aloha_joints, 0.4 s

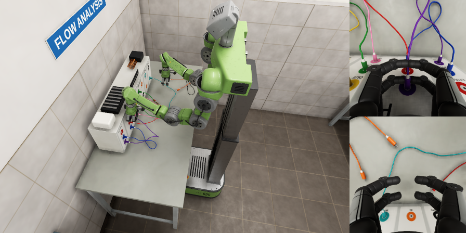R joints 28 -21 67 56 134 129 14, 429 -383 116, 0 1 -100, -2 100 1, 26, tips 18 -21 131, 18 21 131, -18 21 130, -18 -21 130. L joints -13 8 48 55 127 137 51, 564 90 172, 5 0 -100, -1 100 0, 0, tips 19 6 130, 18 -5 131, -18 -11 129, -18 11 128. Torso joints 847. Base. Camera 123 901 1284, 11 -62 -78, -98 -18 0
[-0.227, 0.132, 0.843, 0.952, 2.218, 2.398, 0.899, 0.00, 0.019, 0.006, 0.130, 0.018, -0.005, 0.131, -0.018, -0.011, 0.129, -0.018, 0.011, 0.128, 0.496, -0.367, 1.176, 0.985, 2.339, 2.253, 0.249, 0.21, 0.018, -0.021, 0.131, 0.018, 0.021, 0.131, -0.018, 0.021, 0.130, -0.018, -0.021, 0.130, 0.847, 0.000, 0.000, 0.000]

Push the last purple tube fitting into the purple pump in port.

[-0.234, 0.085, 0.894, 0.976, 2.185, 2.438, 0.875, 0.23, 0.019, 0.024, 0.131, 0.018, -0.024, 0.130, -0.018, -0.023, 0.131, -0.018, 0.023, 0.131, 0.496, -0.366, 1.175, 0.985, 2.339, 2.253, 0.250, 0.21, 0.018, -0.021, 0.131, 0.018, 0.022, 0.131, -0.018, 0.021, 0.131, -0.018, -0.021, 0.130, 0.848, 0.000, 0.000, 0.000]
